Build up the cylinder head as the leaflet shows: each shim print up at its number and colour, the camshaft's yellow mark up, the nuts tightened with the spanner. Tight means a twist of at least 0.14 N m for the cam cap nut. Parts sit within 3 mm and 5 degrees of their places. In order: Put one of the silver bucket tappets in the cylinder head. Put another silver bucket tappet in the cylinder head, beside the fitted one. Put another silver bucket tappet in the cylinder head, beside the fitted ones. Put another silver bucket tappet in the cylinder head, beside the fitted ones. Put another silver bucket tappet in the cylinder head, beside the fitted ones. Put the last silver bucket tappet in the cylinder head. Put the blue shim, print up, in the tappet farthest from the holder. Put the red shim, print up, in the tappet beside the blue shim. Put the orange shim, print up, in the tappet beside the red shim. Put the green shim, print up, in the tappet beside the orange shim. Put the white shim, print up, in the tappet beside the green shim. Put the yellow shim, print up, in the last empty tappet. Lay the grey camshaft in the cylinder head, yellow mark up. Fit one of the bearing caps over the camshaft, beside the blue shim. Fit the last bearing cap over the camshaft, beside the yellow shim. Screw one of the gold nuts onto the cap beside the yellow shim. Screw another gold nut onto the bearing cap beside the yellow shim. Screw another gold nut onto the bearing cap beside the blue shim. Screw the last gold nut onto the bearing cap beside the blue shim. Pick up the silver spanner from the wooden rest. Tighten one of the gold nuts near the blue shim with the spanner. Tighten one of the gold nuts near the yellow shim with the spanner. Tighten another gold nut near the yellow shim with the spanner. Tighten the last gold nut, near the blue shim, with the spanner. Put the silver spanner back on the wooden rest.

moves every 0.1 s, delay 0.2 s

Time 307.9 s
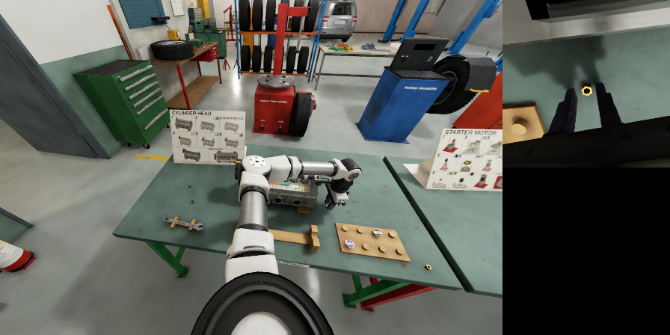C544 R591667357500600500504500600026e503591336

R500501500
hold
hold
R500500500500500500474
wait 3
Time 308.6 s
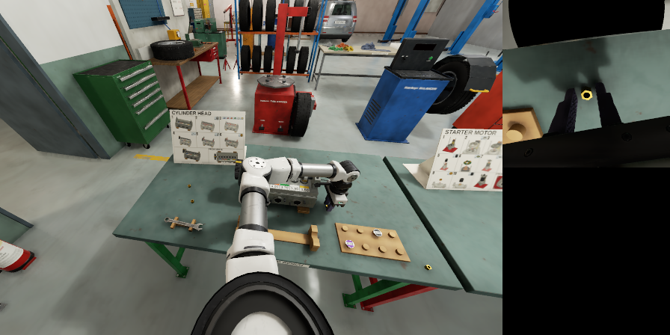C544 R591669357501600500504500600026e503592336

hold
hold
R500496500
R500489500
R499479501500499500500
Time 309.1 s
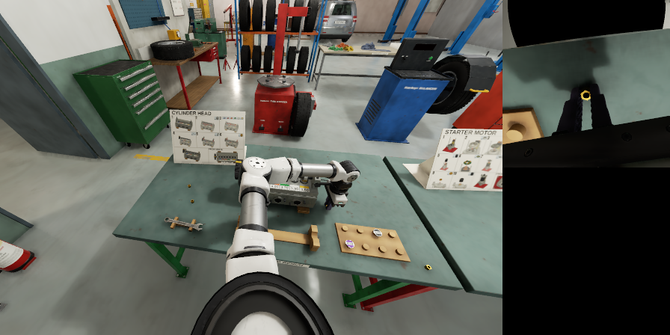C544 R591669357501600500504500600012e503592336

R499468501500496500500
R498460502500490500500
R497454504500484500500e494481501
R495455505500478500500
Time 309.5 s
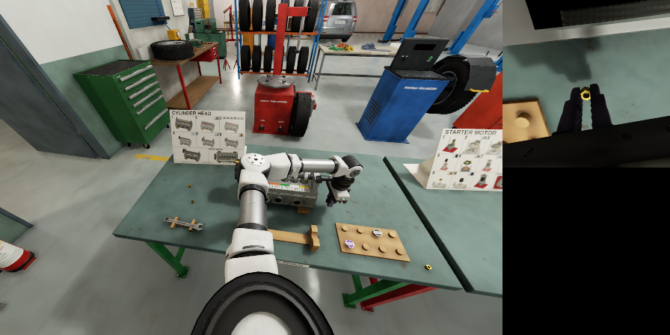C544 R590659357501600500500500600012e502585336

R495461506500472500500
R494469507500468500500
R493476508500465501500
R492480508500463501500
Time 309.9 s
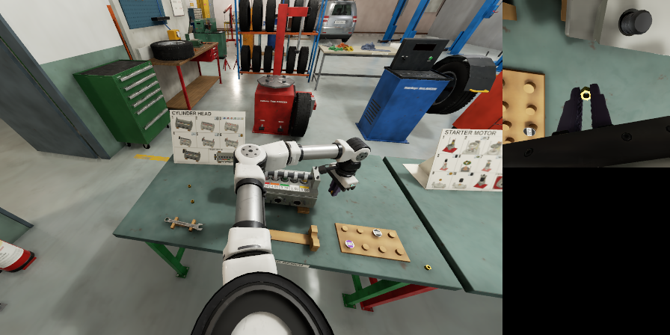C544 R589643359501600501471499596012e500580337

R492482508500462500500
R492482508500463500500
R492482508500463500500
R492482509500463501500
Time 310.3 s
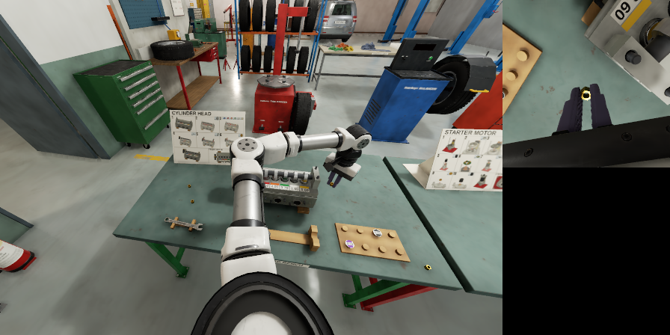C544 R585634362500600501427499568012e498574336

R492482509500462501500
R493483508500462500500
R493484508500463500500
R492486508500463500500
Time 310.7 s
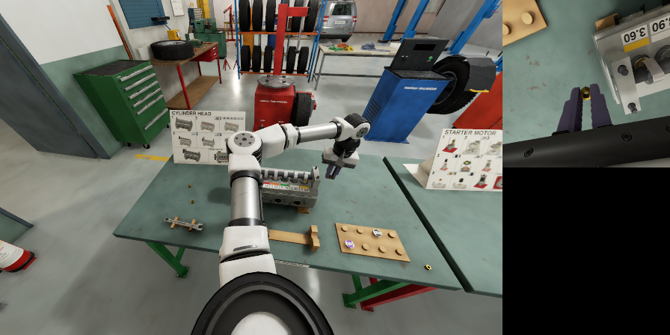C544 R582626366499600501402499521012e496570336

R492489508500463500500e497496499
R492492508500462500500
R493494508499462501500
R492494508500462501500
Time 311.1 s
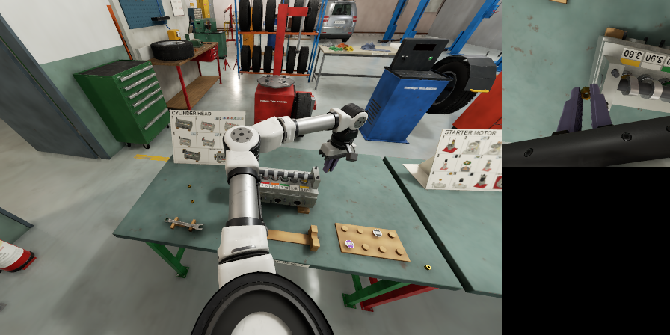C544 R579619370499600501408500461012e494565335

R492495508500463500500
R492495508500463500500
R493496508500463500500
R493497508500463500500
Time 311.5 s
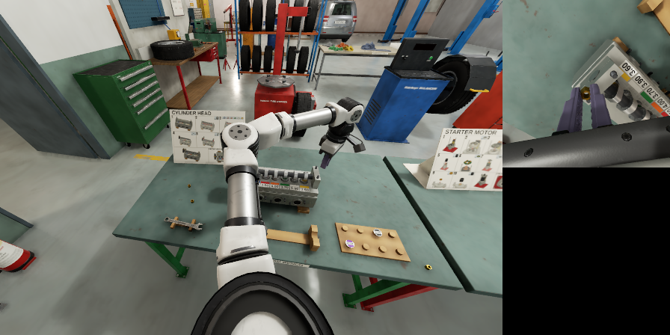C544 R575617373499600500441499419012e493563335

R493498508500464500500
R494499507500469500500
R495500505500477500500
R497501503500486500500
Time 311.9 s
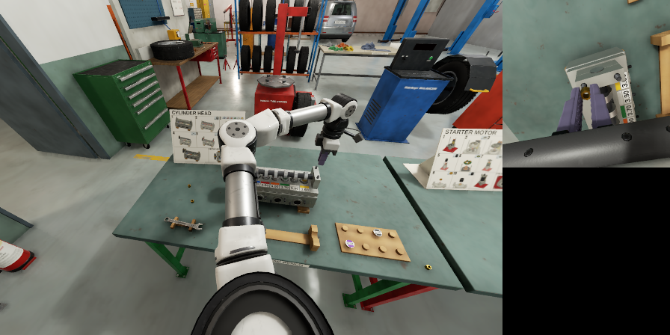C544 R573616376500600499490499401012e492561334

hold
R500500500
hold
hold
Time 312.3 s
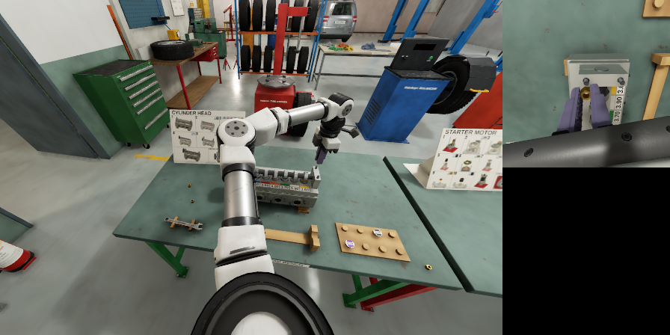C544 R572616378500600499507499400012e492560334

R500503500500495500500
R500507500500490500500
R500509500500487499500
R499508500500488499500
R499506500500493500500
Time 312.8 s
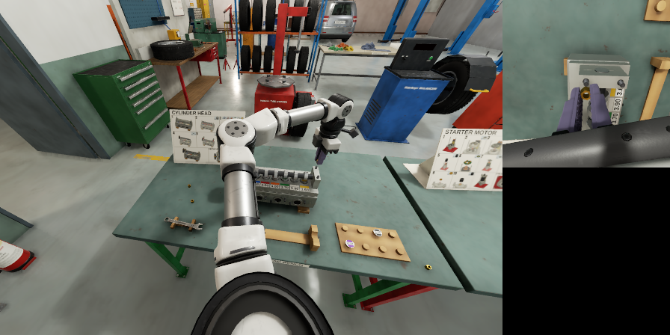C544 R572617377500600499514499401012e492561334

R500505500
R501506500
R500506500e499506501
R500507500e498507501
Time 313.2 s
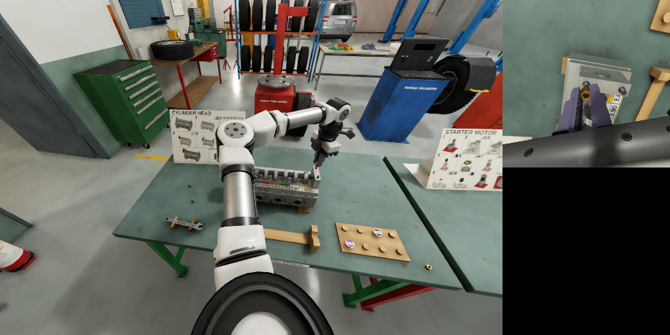C544 R571620377500600499525499403012e491562334

R500507500
R500506500
R500504500
R500502500
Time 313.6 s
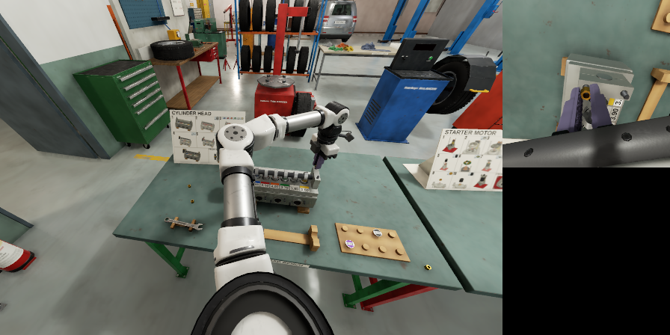C544 R571624377501600499525499403012e491564335

hold
hold
Re498505500
Re498512501
Re498519502
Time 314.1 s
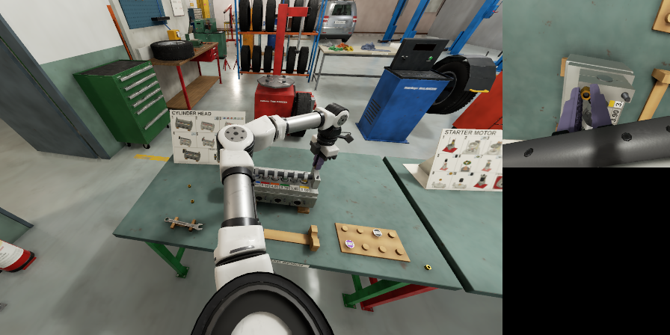C544 R572624377501600499525499403012e491565335

R500502500500507500500e499519502
R500502500500528500500
R499502500500549499500
R499502500500558499500
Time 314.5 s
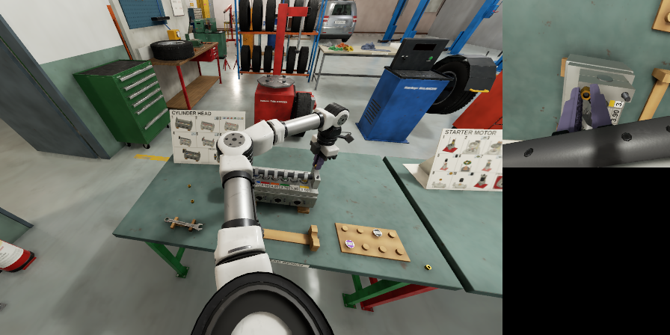C544 R572624377500600499522499402012e491571335

R499502500500560500500
R499502500500561500500
R499502500500561500500
R499502500500560500500
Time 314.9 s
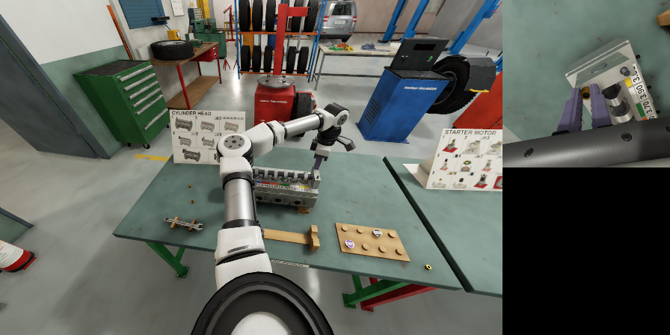C544 R572624378500600499440499420012e491572336

R499501500500560500500
R499501500500560500500
R499501500500561499500
R499501500500561499500
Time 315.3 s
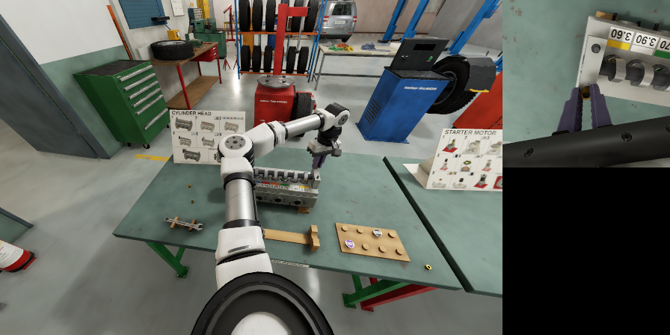C544 R571624378499600499401499483012e491572336

R499501500500560500500
R499501500500560500500
R499501500500560500500e499505500
R499501500500560500500
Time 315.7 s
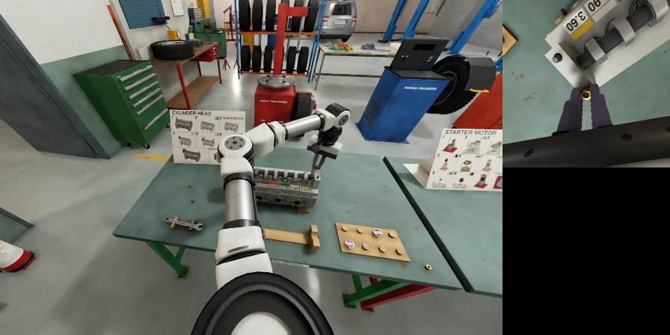C544 R572624378499600500430499572012e491573336

R499501500500560500500
R499501500500560499500
R499501500500560499500
R499501501500560500500
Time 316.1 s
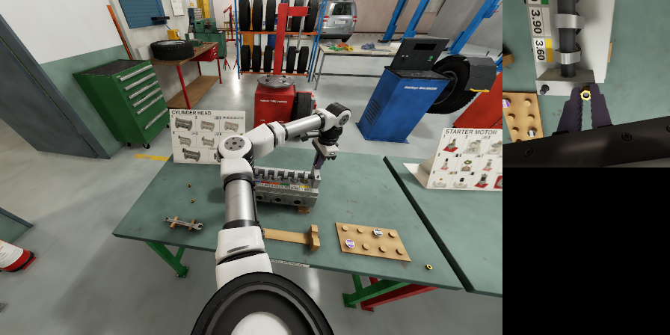C544 R572624378499600501510499600012e491573336

R499501501500559500500
R499501501500559500500
R499501501500560500500
R499501500500560500500
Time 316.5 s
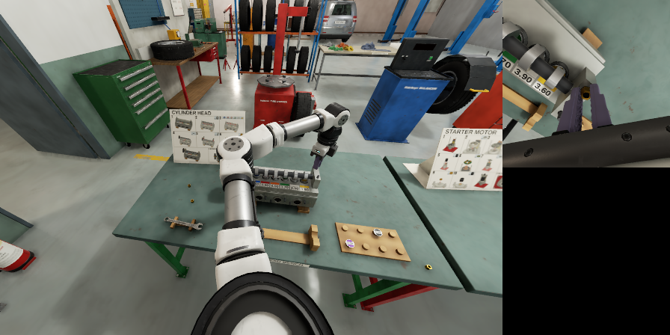C544 R572624378501600501575499566012e490574336

R499501500501560500500
R500501500500560500500
R500501500500559500500
R500501500500559500500e500506500
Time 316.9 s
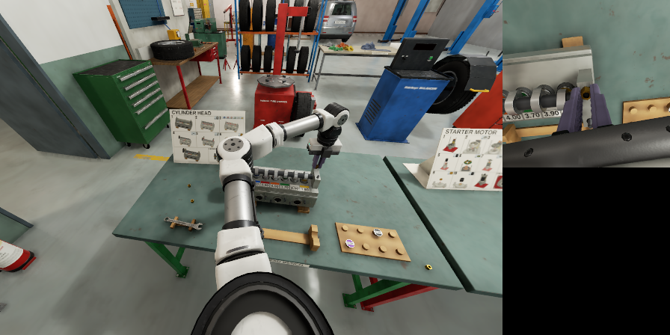C544 R571624377501600501599499486012e490574336

R500501499500552500500
R500501499500531500500
R500501499500511500500
hold
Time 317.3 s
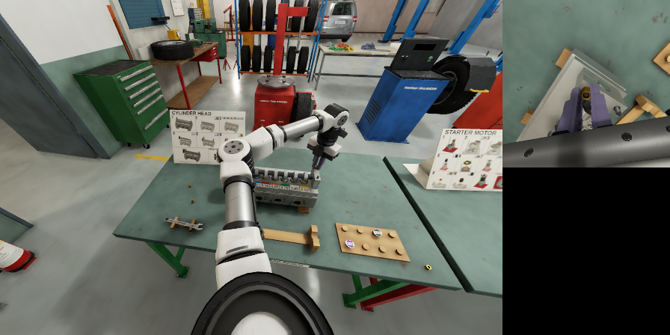C544 R572625377501600500557500418012e491576336

hold
R500501499500500500510
R500501499500500500509
hold
hold
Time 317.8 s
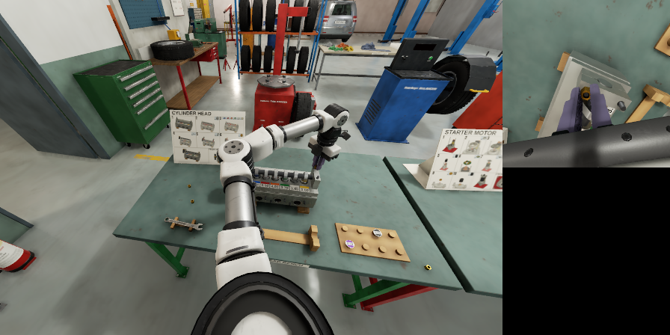C544 R572625377501600500548500412012e491576336

hold
hold
R500499501500492500500
R500499501500471500500
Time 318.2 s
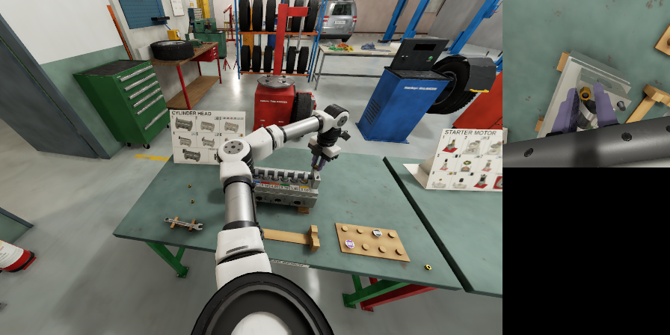C544 R571625377501600500549500413021e491576336

R500500501500451500500
R500500500500442500500
R500500500500440500500e500502500
R500500500500440500500
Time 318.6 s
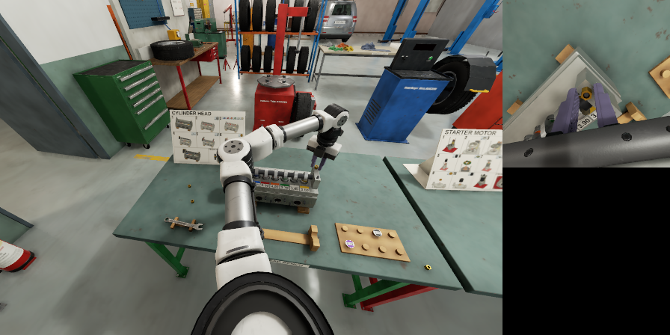C544 R571625378501600500589500454021e490576336

R500500500500440500500
R500499500500440500500
R500500500500440500500
R500500500500440500500e500501500
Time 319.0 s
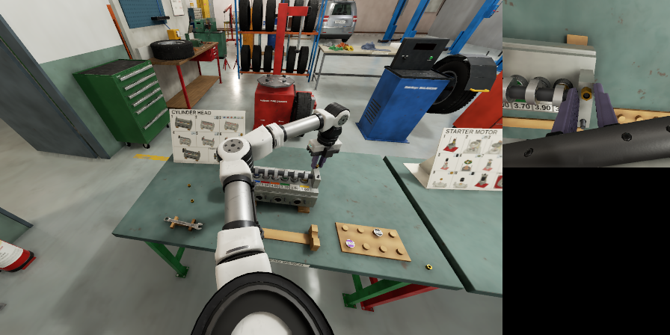C544 R571624377500600501592499538021e490575336

R500500500500440500500
R500500500499440500500
R500500500499440500500
R500500500500440500500e500502500
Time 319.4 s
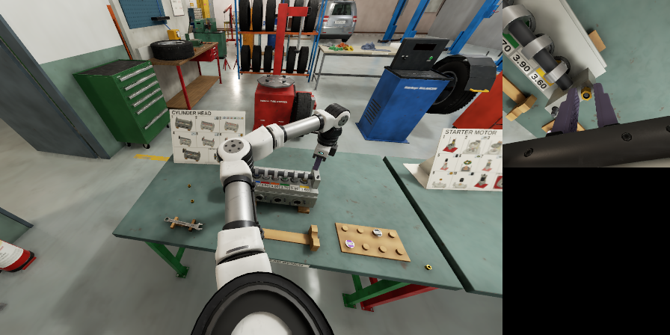C544 R571624378500600501531499595021e491575336

R500500500500440501500
R500500500500440501500
R499500500500440500500
R499499500500440500500
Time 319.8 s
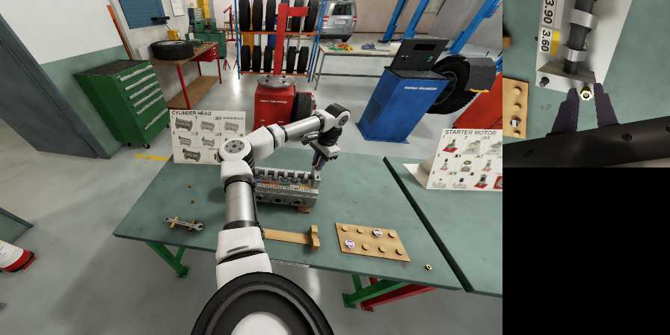C544 R572624377499600500448499585021e492575336

R500499500500440500500
R501500500500440501500e501503500
R500500500500440501500
R500500500500440500500
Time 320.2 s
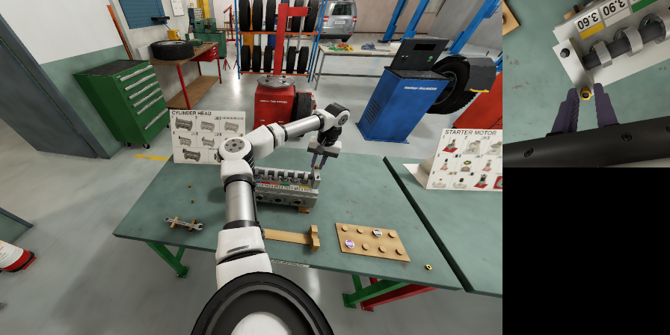C544 R571624377499600499401499516021e491575336

R500500500500440500500
R500500500500440500500
R500500500500440501500
R500500500500440501500
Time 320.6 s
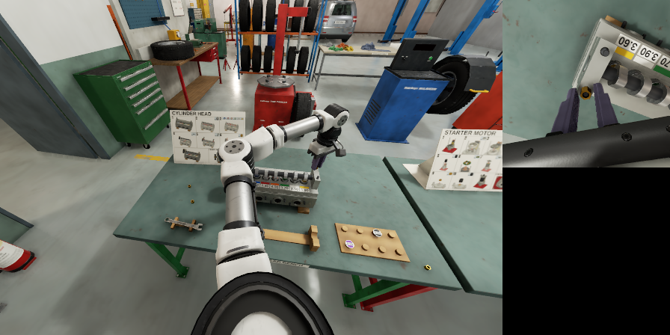C544 R571625377500600499417500444021e491576336

R500500500500446500500
R500500500500464500500
R500500500500482500500
R500500500500491500500
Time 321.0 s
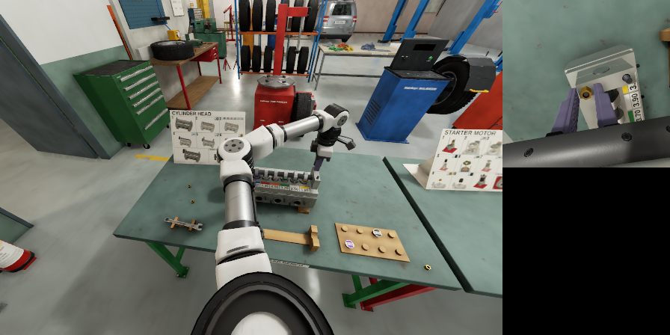C544 R571625377501600500483500402021e491575336

R500500500500492500500
R500500500500492500500
R500500500500492500500
R500500500500492500500
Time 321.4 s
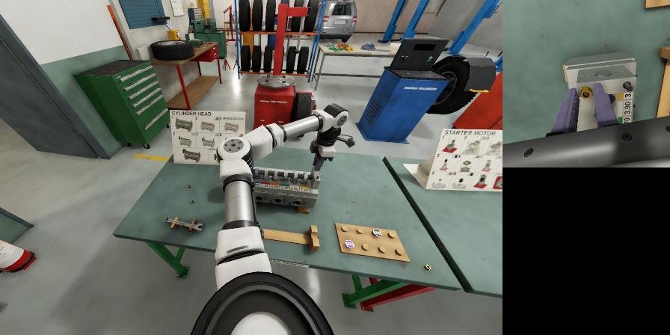C544 R572625377501600500500500400021e491575336

R500500500499492500500e501503500
R500500500499492500500
R500500500500492500500
R500499500501492500500
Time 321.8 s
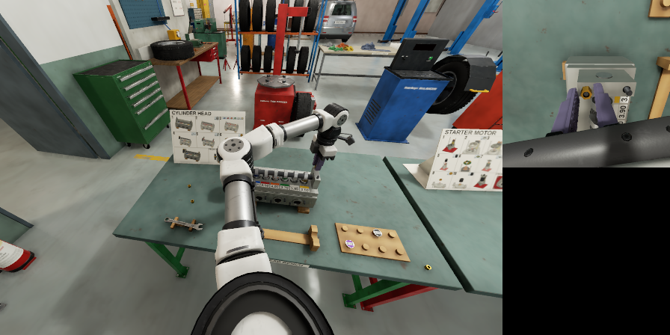C544 R571624378501600499510499400021e491574336

R500500500500492500500
R504501497499494500500e502476498
R504501497499494501500e507439492
R498498502501493500500e506433488
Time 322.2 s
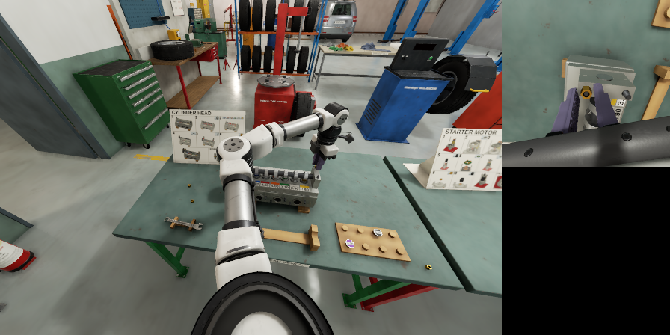C544 R572624377501600499521499402021e491574336

R495497503
R497499502500498499500
hold
hold
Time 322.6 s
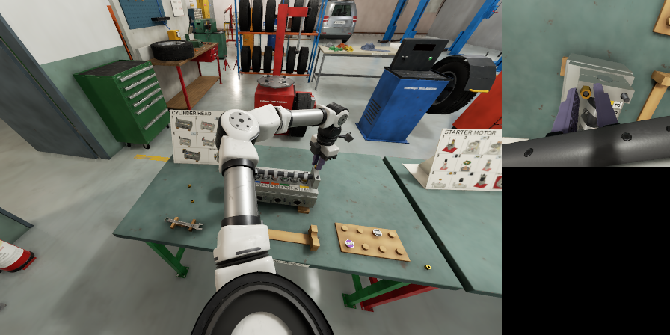C544 R571624377501600500528499404021e492554332

hold
R500500500500500500479
hold
hold
hold
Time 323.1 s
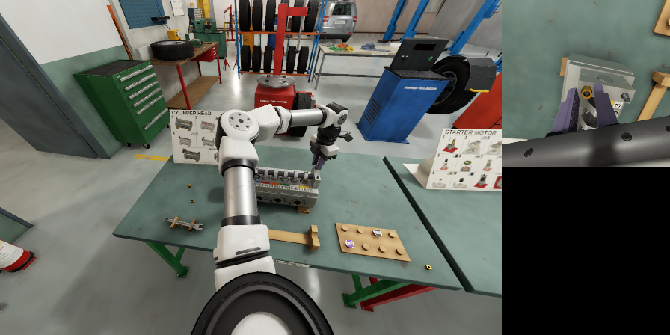C544 R571624377501600499528499404021e492555332

hold
hold
R500500501500504500500
R500500501500524500500
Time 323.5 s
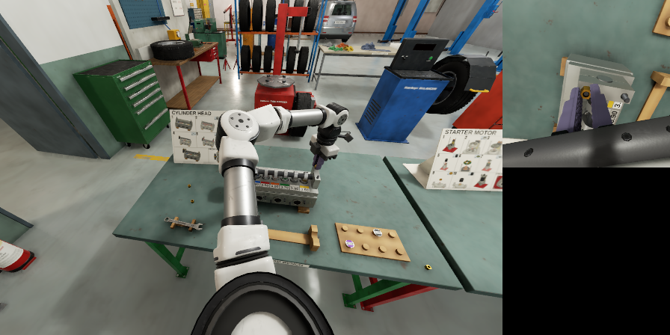C544 R571624377501600499528499404013e492555333

R500500501500546500500
R500500500501557500500
R500500500501559500500
R500500500500560500500
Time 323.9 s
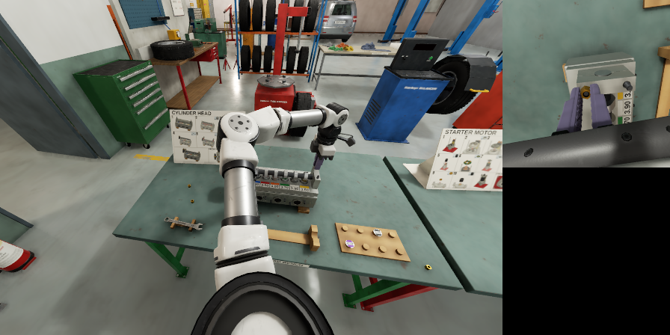C544 R571624377500600499475499403012e492557333

R500500500500560499500
R500500500500560499500
R499500500500560500500
R499500500500560500500
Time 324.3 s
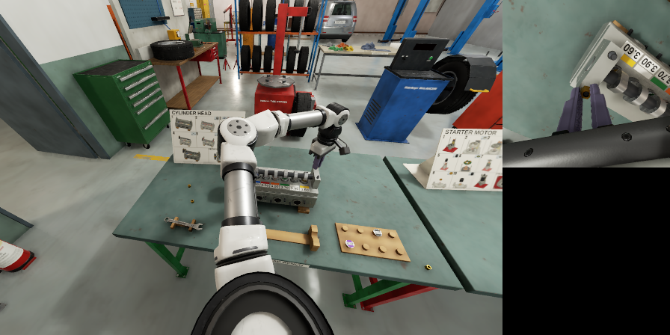C544 R571624377500600499410499456012e492560334

R499500499500560499500
R499500499500560499500
R499500499500560500500
R499501499500559500500
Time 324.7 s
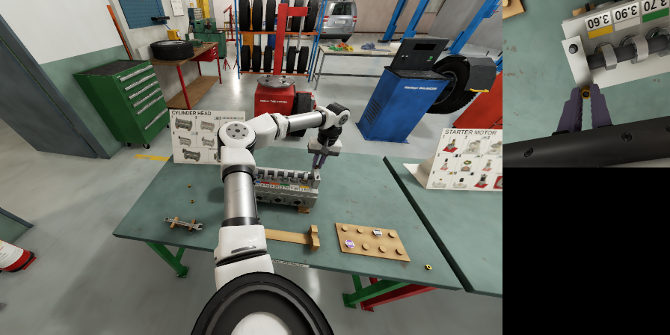C544 R571624377500600500405500530012e491563334

R499501499500559500500
R499501500500560500500
R499501500500560500500
R499501500500560500500
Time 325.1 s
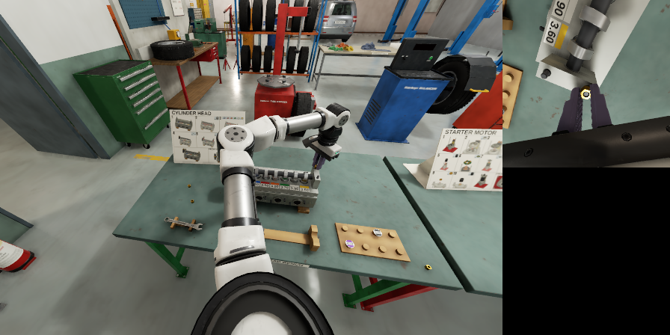C544 R572624377500600501460499592012e491565335

R499501500500560500500
R499501500500559500500
R499501500500559500500
R499501500500560500500
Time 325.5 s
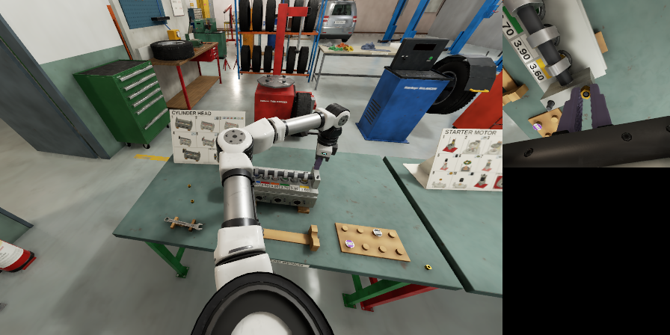C544 R572624377500600501553499585012e490568335

R499501500500560500500
R499501500501560500500
R499501500501560500500
R500501500500560500500
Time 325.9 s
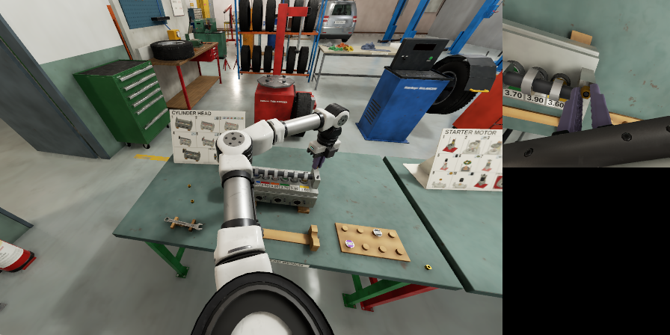C544 R572624377501600500597499526012e490569335

R500501500500559500500
R500501500500559500500
R500501499500556500500
R500501499500536500500
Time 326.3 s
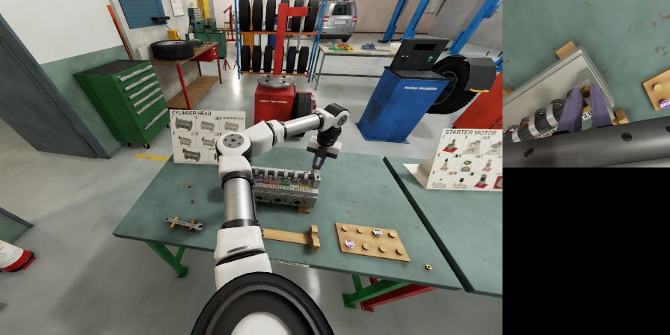C544 R572624377501600500576499435012e490571335

R500501499500514500500
R500501499500503500500
hold
hold
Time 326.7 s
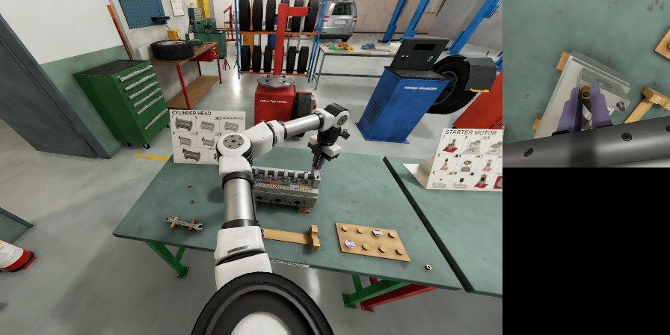C544 R571624377501600500551500414012e490571335

R500501499500499500510
R500501499500499500509
hold
hold
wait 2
